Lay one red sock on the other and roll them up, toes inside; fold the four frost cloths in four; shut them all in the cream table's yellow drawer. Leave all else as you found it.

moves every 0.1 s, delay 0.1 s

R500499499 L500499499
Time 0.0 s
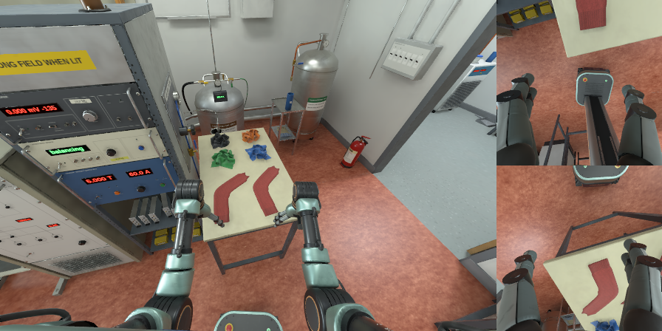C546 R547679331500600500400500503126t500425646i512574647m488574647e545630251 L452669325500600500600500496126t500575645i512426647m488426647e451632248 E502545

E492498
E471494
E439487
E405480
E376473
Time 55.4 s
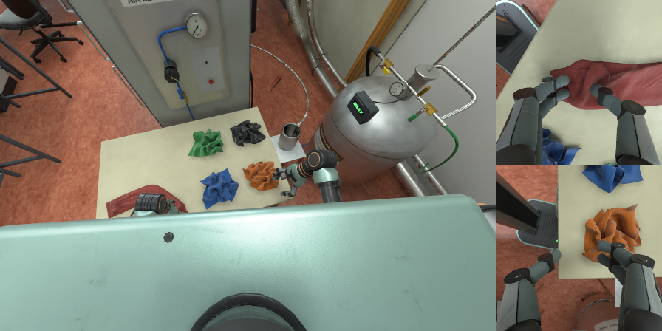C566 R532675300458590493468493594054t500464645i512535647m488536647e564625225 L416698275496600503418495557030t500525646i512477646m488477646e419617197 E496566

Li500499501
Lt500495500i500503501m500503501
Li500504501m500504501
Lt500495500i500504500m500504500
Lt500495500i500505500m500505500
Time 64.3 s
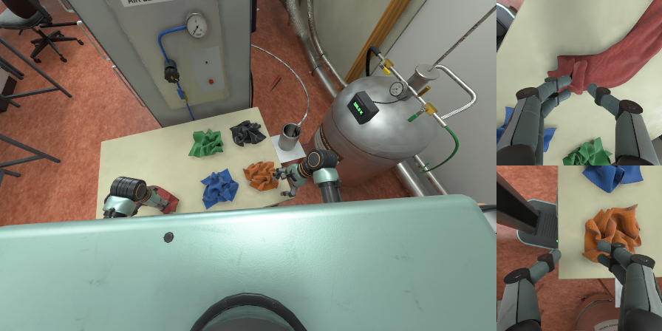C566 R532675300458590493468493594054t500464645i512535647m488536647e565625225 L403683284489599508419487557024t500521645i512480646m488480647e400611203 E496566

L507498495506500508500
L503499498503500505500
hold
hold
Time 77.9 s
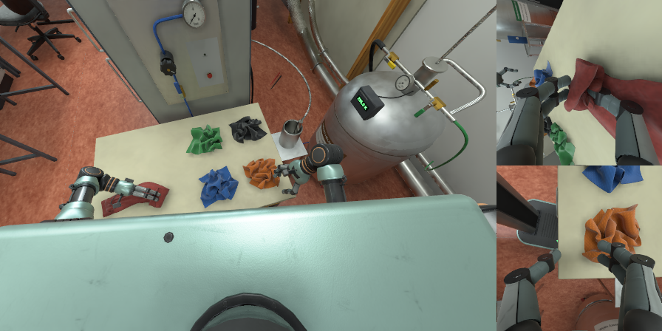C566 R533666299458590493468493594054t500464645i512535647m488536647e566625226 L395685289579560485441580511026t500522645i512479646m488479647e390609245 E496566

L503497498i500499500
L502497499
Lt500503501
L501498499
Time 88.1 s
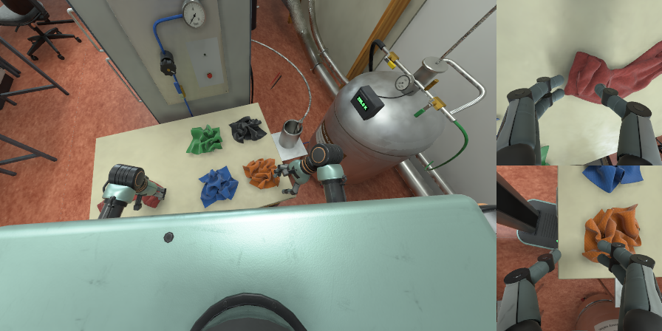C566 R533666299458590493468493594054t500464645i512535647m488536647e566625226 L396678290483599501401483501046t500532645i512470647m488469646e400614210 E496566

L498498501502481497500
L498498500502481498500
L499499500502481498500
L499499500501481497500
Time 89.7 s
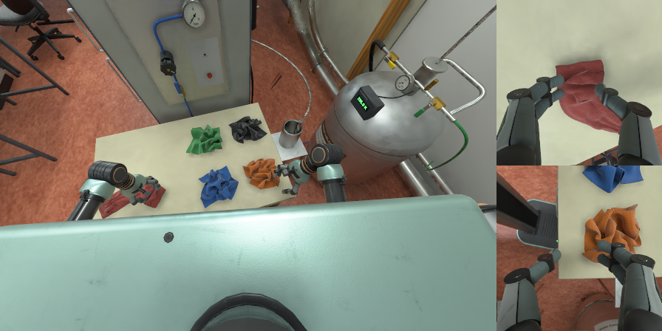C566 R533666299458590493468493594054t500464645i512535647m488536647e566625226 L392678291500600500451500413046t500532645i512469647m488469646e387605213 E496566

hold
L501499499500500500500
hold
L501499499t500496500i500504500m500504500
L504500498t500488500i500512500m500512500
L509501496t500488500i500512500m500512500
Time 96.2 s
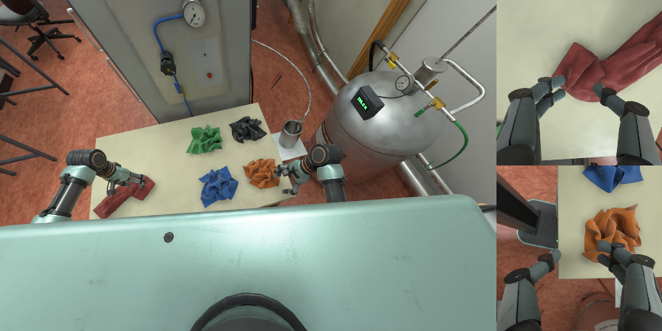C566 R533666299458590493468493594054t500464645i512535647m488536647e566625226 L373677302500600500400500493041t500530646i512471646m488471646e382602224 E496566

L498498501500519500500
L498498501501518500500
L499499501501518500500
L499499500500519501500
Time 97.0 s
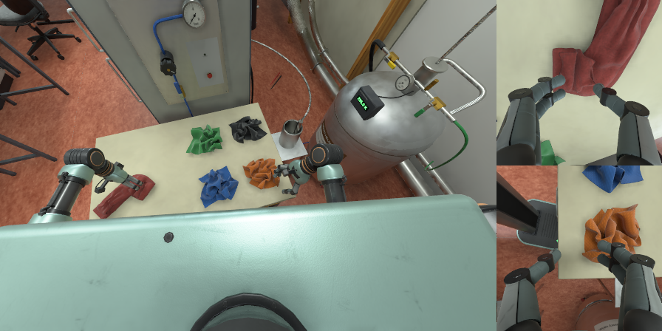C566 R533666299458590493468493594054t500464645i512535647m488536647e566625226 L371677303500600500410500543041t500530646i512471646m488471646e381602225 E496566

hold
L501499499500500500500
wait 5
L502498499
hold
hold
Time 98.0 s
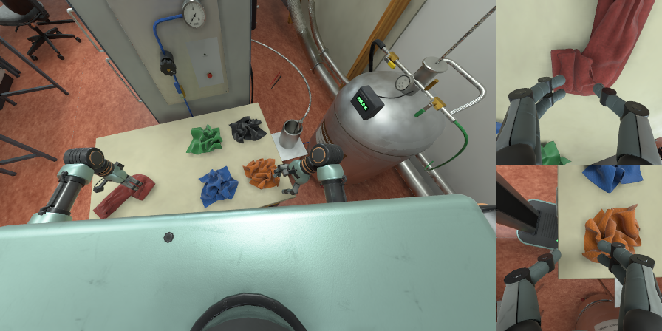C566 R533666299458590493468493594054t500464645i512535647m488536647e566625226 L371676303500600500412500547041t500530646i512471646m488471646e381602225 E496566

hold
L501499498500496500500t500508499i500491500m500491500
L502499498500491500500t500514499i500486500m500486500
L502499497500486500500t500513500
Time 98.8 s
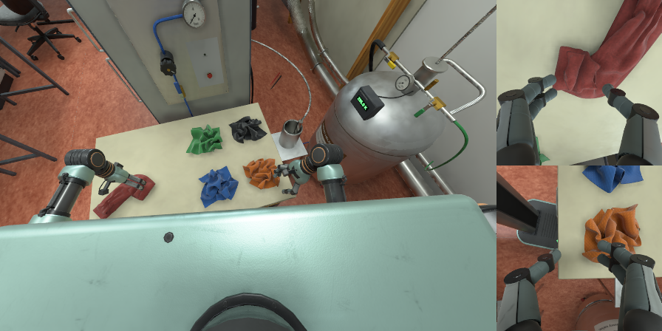C566 R533666299458590493468493594054t500464645i512535647m488536647e566625226 L372677302501600500402501521069t500544646i512458646m488458646e381602224 E496566

L503499497500482500500
L503499497500482500500
L503499496500482501500
L503499496500482501500
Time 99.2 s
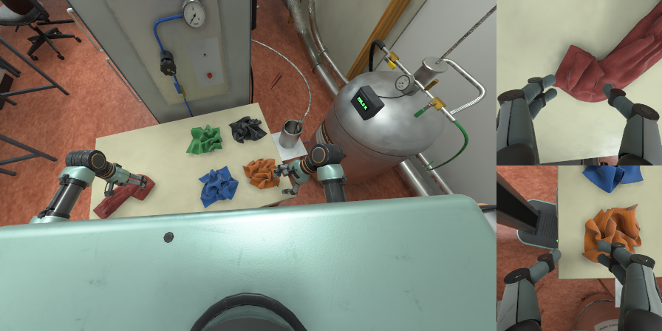C566 R533666299458590493468493594054t500464645i512535647m488536647e566625226 L373677301501600500400501495069t500544645i512458646m488458646e381602223 E496566

L503500496500482500500
L504500496501482500500
L504499497501482500500
L503499497500482500500
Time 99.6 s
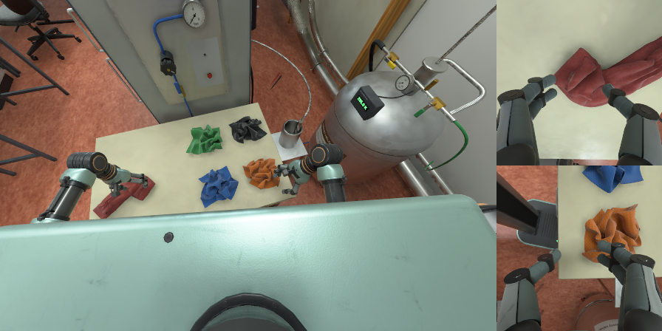C566 R533666299458590493468493594054t500464645i512535647m488536647e566625226 L375677299500600500405500470069t500544645i512458646m488458646e381602222 E496566

L503499496500482500500
L503500496500482500500
L503500496500481500500
L503499497500481500500
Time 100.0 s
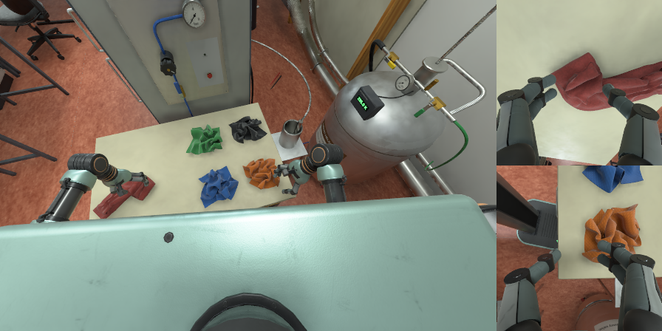C566 R533666299458590493468493594054t500464645i512535647m488536647e566625226 L375677298500600500416500446069t500544645i512458646m488458646e381601221 E496566

L504499496500482500500
L503499496500482500500
L503500496501482500500
L503499497501482500500
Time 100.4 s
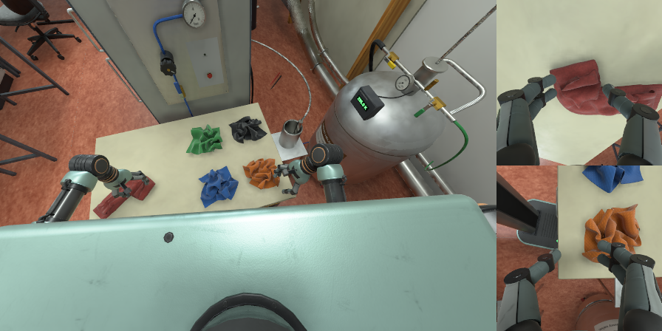C566 R533666299458590493468493594054t500464645i512535647m488536647e566625226 L376677297500600500433500426069t500544645i512458646m488458646e381601220 E496566

L503499496500483500500
L503499497500486500500
L502499498500490500500
L502499499500495500500
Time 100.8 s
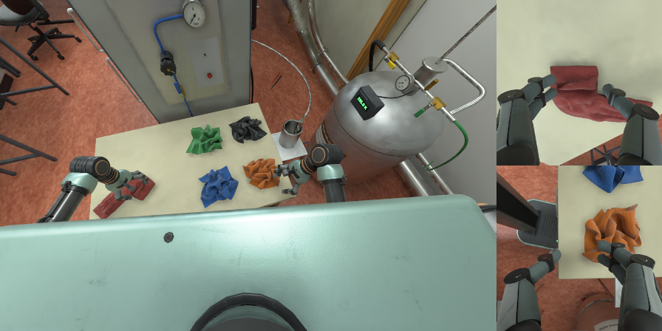C566 R533666299458590493468493594054t500464645i512535647m488536647e566625226 L377678296500600500451500413069t500544645i512458646m488458646e380600219 E496566

L501499499
hold
hold
L501502499
L501505499
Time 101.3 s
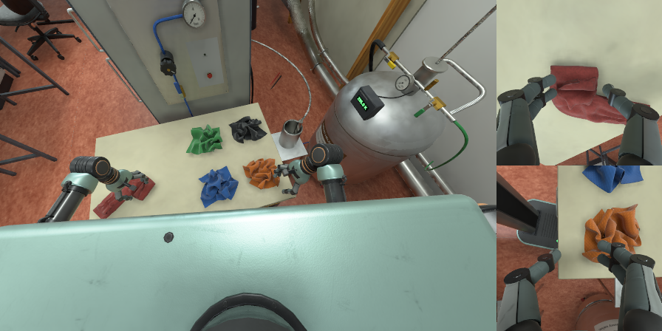C566 R533666299458590493468493594054t500464645i512535647m488536647e566625226 L377678296500600500453500412069t500544645i512458646m488458646e381601219 E496566

L501508499
L501510499
L501511499
L501511499
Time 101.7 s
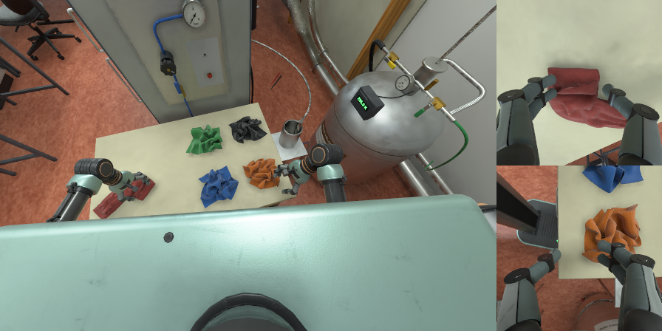C566 R533666299458590493468493594054t500464645i512535647m488536647e566625226 L377682296500600500453500412069t500544645i512458646m488458646e383603219 E496566

L501509499
L501506499
L500502499
hold
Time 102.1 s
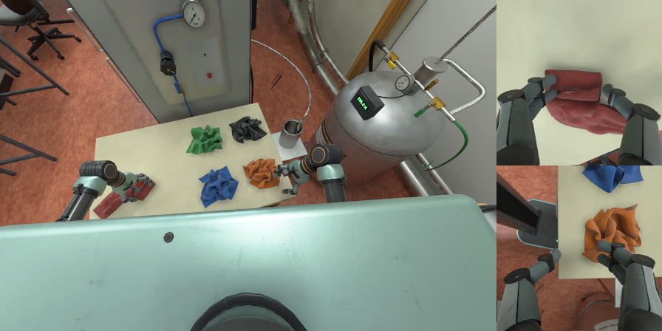C566 R533666299458590493468493594054t500464645i512535647m488536647e566625226 L378686296500600500453500412069t500544645i512458646m488458646e386606220 E496566

hold
Lt500496500i500504500m500504500
Lt500495500i500505500m500505500
Lt500495500i500505500m500505500
Lt500495500i500505500m500505500
Lt500495500i500505500m500505500
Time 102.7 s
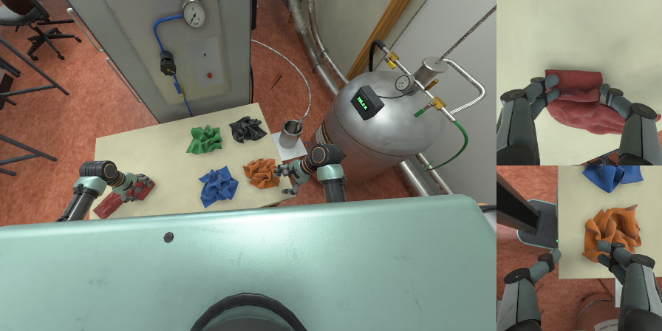C566 R533666299458590493468493594054t500464645i512535647m488536647e566625226 L377686296500600500453500412060t500540646i512462646m488462646e386606220 E496566

Lt500495500i500505500m500505500
Lt500495500i500505500m500505500
Lt500495500i500505500m500505500
Lt500495500i500505500m500505500
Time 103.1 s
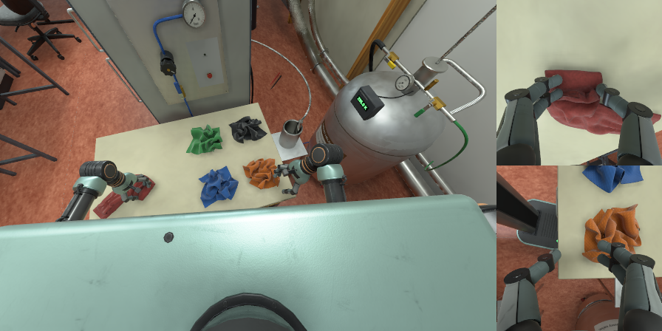C566 R533666299458590493468493594054t500464645i512535647m488536647e566625226 L377686296500600500453500412049t500534646i512468646m488468646e386606220 E496566

Lt500495500i500505500m500505500
Lt500495500i500505500m500505500
Lt500495500i500505500m500505500
Lt500495500i500505500m500505500
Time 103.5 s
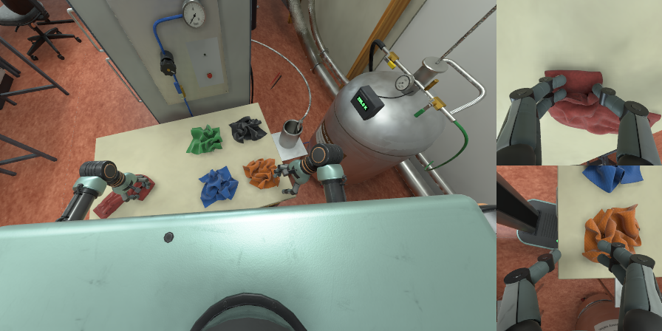C566 R533666299458590493468493594054t500464645i512535647m488536647e566625226 L377686296500600500453500412037t500528646i512473646m488473646e386606220 E496566

Lt500495500i500505500m500505500
Lt500495500i500505500m500504500
Lt500495500i500505500m500504500
Lt500495500i500505500m500504500
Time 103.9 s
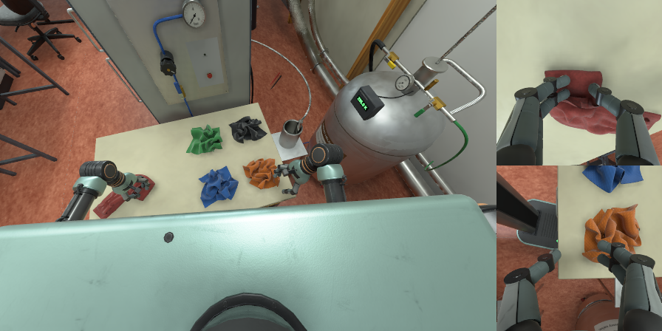C566 R533666299458590493468493594054t500464645i512535647m488536647e566625226 L377686296500600500453500412026t500522646i512479646m488479646e386606220 E496566

Lt500495500i500505500m500504500
Lt500495500i500505500m500505500
Lt500495500i500505500
Lt500495500i500505500m500505500
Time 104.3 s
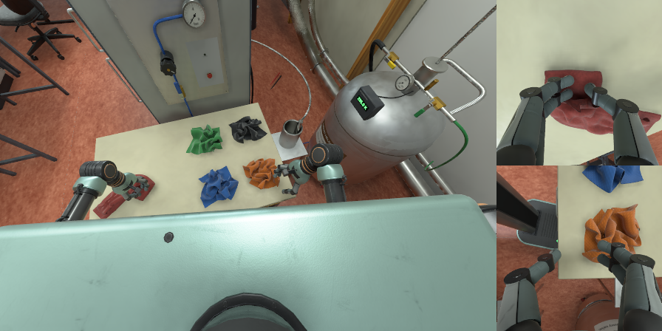C566 R533666299458590493468493594054t500464645i512535647m488536647e566625226 L377686296500600500453500412015t500516646i512485646m488483646e386606220 E496566

Lt500495500i500505500m500505500
Lt500495500i500505500m500505500
Lt500495500i500505500m500505500
Lt500495500i500505500m500505500
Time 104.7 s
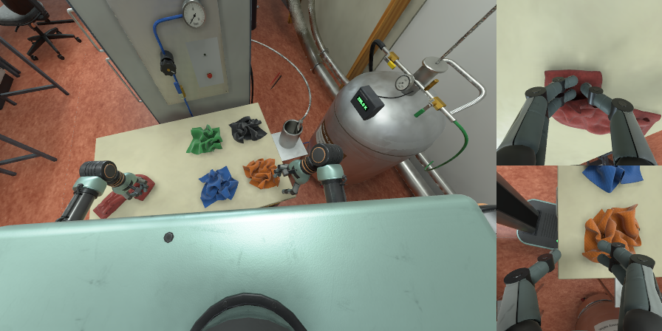C566 R533666299458590493468493594054t500464645i512535647m488536647e566625226 L377686296500600500453500412003t500510646i512490647m488489647e386606220 E496566

Lt500495500i500505500m500505500
Lt500495500i500505500m500505500
Lt500495500i500505500m500505500
Li500505500m500505500
Lt500498499i500502499m500501499
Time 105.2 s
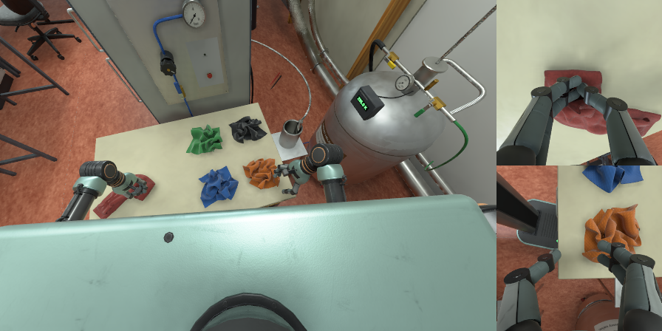C566 R533666299458590493468493594054t500464645i512535647m488536647e566625226 L377686296500600500453500412000t500504646i512496648m488495647e386606220 E496566

Lt500488494i500510495m500509496
Lt500479488i500516491m500516492
Lt500474484i500521489m500520490
Lm500519490
hold
L500499498t500478486
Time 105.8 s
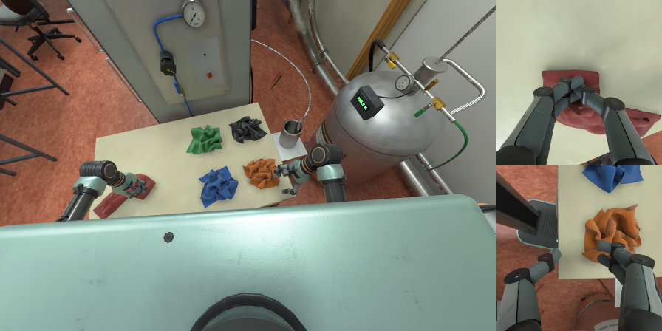C566 R533666299458590493468493594054t500464645i512535647m488536647e566625226 L377686296500600500453500412000t500500645i512498647m488498646e386606220 E496566

hold
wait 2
L500499498
hold
hold
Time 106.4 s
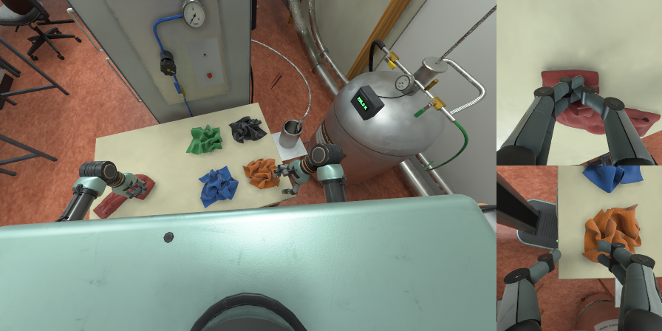C566 R533666299458590493468493594054t500464645i512535647m488536647e566625226 L377686296500600500453500412000t500500645i512499646m488498646e385605219 E496566

hold
L500499498
hold
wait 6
L498497501
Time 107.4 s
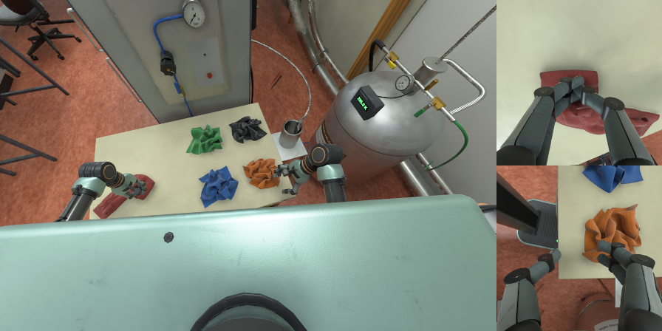C566 R533666299458590493468493594054t500464645i512535647m488536647e566625226 L377686295500600500453500412000t500500645i512499646m488498646e385605219 E496566

L495496504
L492496506
L492497508
L491498510
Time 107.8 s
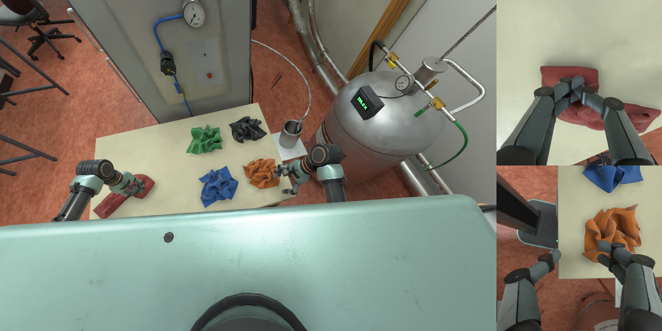C566 R533666299458590493468493594054t500464645i512535647m488536647e566625226 L374685297500600500453500412000t500500645i512499646m488498646e384605221 E496566

L492499510
L494500508
L496500506
hold
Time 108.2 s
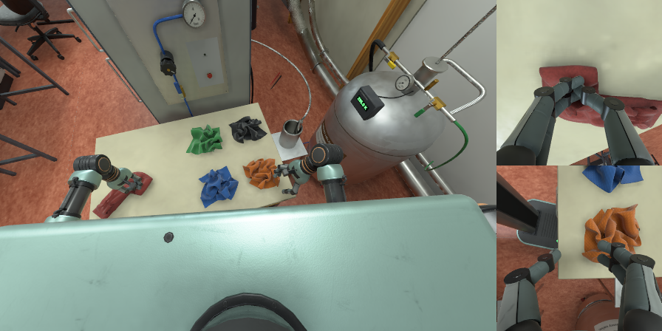C566 R533666299458590493468493594054t500464645i512535647m488536647e566625226 L371685301501600500453500412000t500500645i512499646m488498646e385606225 E496566

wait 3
Lt500479486i500518490m500516491
Lt500493493i500505495m500504496
Lt500517500i500481500m500487500
Lt500536502i500467501m500465501
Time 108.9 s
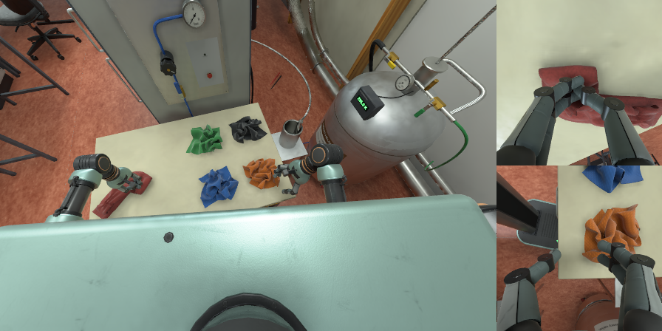C566 R533666299458590493468493594054t500464645i512535647m488536647e566625226 L371685302500600500453500412000t500500644i512498646m488498646e385606226 E496566

Lt500533503i500470502
Lt500526500i500476500m500474500
L500500500t500512499m500488499
hold
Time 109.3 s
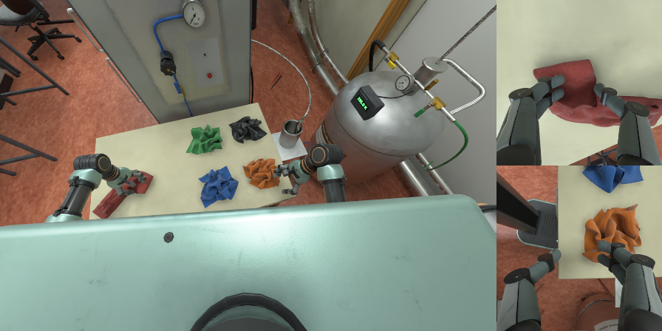C566 R533666299458590493468493594054t500464645i512535647m488536647e566625226 L371685302500600500453500412050t500534646i512468647m488466647e385606226 E496566

L501499500m500498500
Lt500501500
hold
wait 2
L501500499
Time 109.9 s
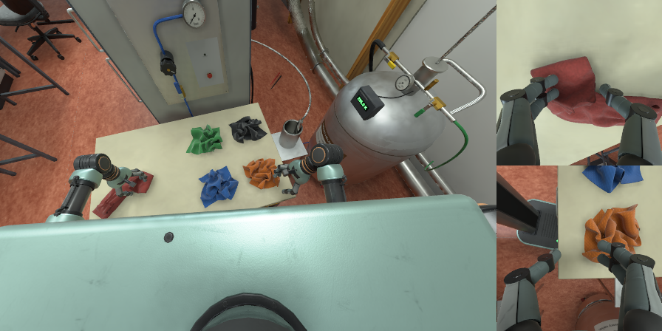C566 R533666299458590493468493594054t500464645i512535647m488536647e566625226 L371685302500600500453500412062t500540645i512461646m488461646e386606226 E496566

hold
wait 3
L500499499
L500500499
hold
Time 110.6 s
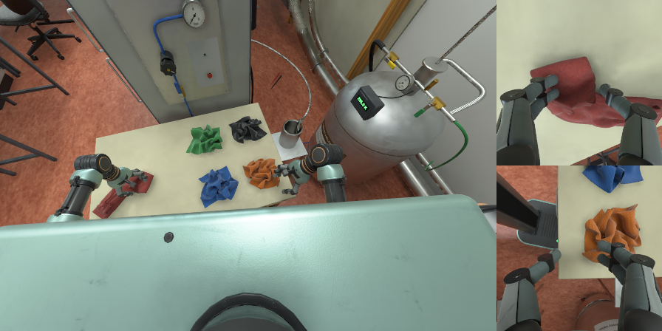C566 R533666299458590493468493594054t500464645i512535647m488536647e566625226 L371686302500600500453500412062t500540645i512461646m488461646e386607226 E496566

hold
L501499499
hold
L501500499
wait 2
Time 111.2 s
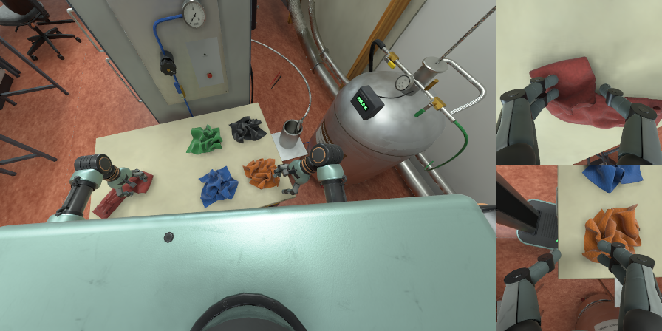C566 R533666299458590493468493594054t500464645i512535647m488536647e566625226 L371686302500600500453500412062t500540645i512461646m488461646e386607226 E496566

hold
L501500499
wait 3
L500499499502500499500
L499500499504500498500
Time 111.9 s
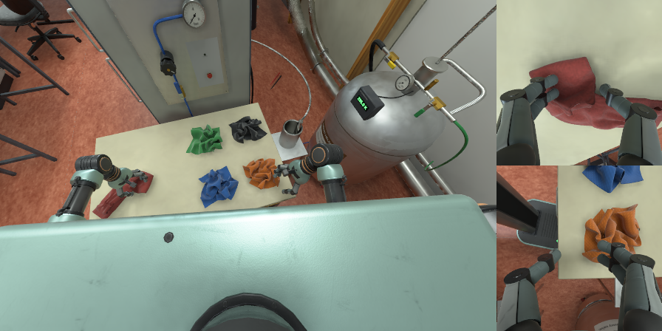C566 R533666299458590493468493594054t500464645i512535647m488536647e566625226 L371686302500600500453500412062t500540645i512461646m488461646e386607226 E496566

L499500499505500498500
L499500499505500498500
hold
hold
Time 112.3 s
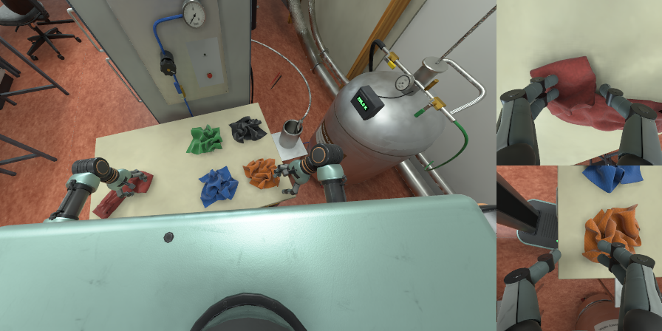C566 R533666299458590493468493594054t500464645i512535647m488536647e566625226 L370687302503600506453507412062t500540645i512461646m488461646e384605224 E496566

hold
hold
L502499500t500492500i500508500m500508500
L502499500501500499500t500488500i500512500m500512500
L502499501t500488500i500512500m500512500
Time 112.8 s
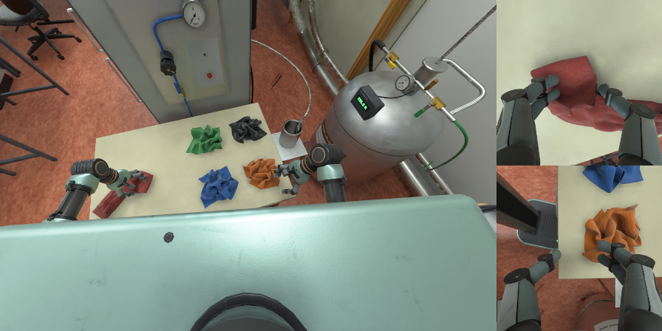C566 R533666299458590493468493594054t500464645i512535647m488536647e566625226 L371687302504600507453508412055t500536645i512464647m488464646e384605223 E496566

Lt500488500i500512500m500512500
L501499501501500500500t500488500i500512500m500512500
L501499501t500488500i500512500m500512500
L502499501501500500500t500488500i500512500m500512500
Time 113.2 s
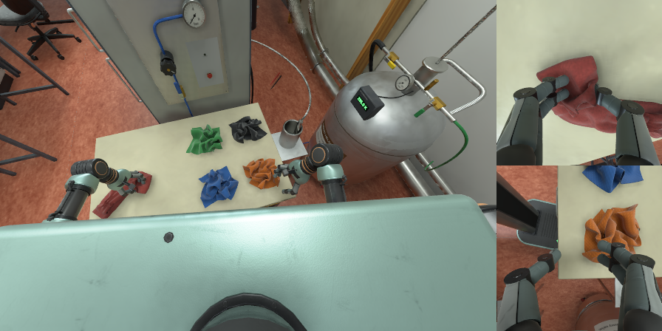C566 R533666299458590493468493594054t500464645i512535647m488536647e566625226 L371687303505600508453509412025t500521646i512479647m488479647e384605224 E496566

L502499501t500495499i500504499m500504499
Lt500486494i500511496m500511496
L501499500t500478489i500518493m500517493
L502498501t500479489i500518493m500517493
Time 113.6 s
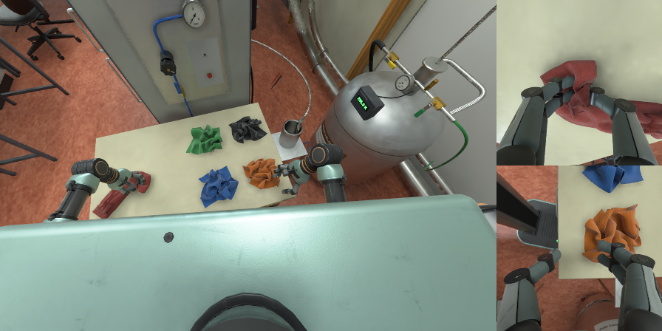C566 R533666299458590493468493594054t500464645i512535647m488536647e566625226 L371687303505600509453510412002t500508643i512489645m488489645e384605224 E496566

L502498501t500485492
L502498501499500500500t500486493i500512495m500513495
Lt500488494i500510496m500511496
L501499501t500489495i500509496
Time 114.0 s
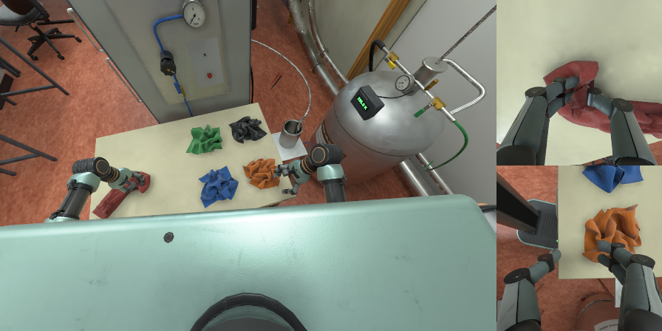C566 R533666299458590493468493594054t500464645i512535647m488536647e566625226 L372687304505600508453509412000t500506642i512492645m488491645e385606225 E496566

L501499500499500501500m500510496
L501498500t500490496i500508497m500509497
L502498501t500491496i500507497m500508497
Lt500492496
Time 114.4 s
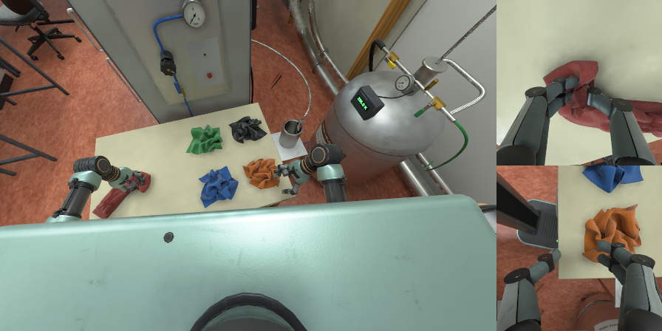C566 R533666299458590493468493594054t500464645i512535647m488536647e566625226 L372687304504600507453508412000t500506643i512492645m488491645e385606225 E496566

L502498501499500501500t500493497i500506498m500507497
L501498500t500495498i500505498m500506498
Lt500496498m500505498
Lt500496499i500504499
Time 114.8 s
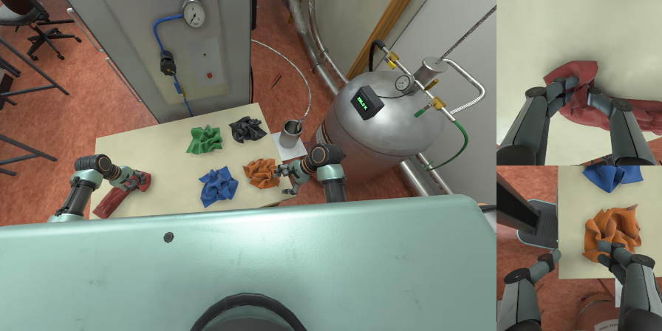C566 R533666299458590493468493594054t500464645i512535647m488536647e566625226 L372686305503600506453507412000t500507643i512492645m488491646e386607226 E496566

Lt500497499i500503499m500504499
Lt500495498i500505498m500506498
Lt500487493i500511495m500512495
Lt500481489i500516492m500517492
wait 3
L501494499499498500500
L502488499498496501500
L505482499497494502500
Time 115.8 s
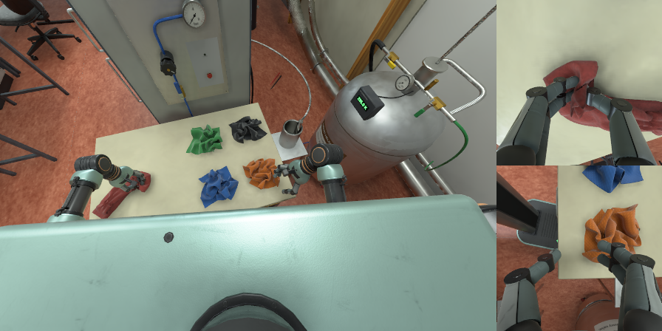C566 R533666299458590493468493594054t500464645i512535647m488536647e566625226 L372686305503600505454506411000t500506643i512492645m488491646e386607226 E496566

L507480499496493502500
L508480499497493501500
L509481499498494501500
L511483497499494501500
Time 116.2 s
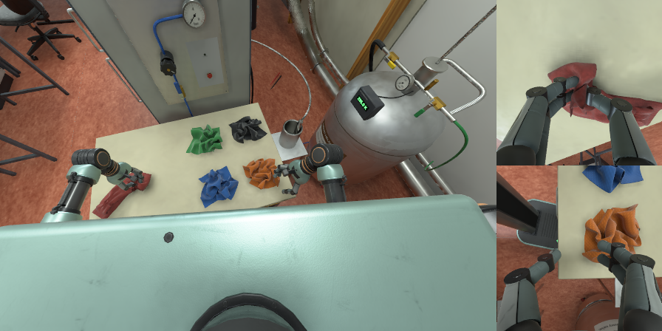C566 R533666299458590493468493594054t500464645i512535647m488536647e566625226 L374679305501600501462501408000t500506643i512492645m488492646e384605226 E496566

L513484496499494500500
L515485496500494500500
L518486496500494500500
L520487495500493500500
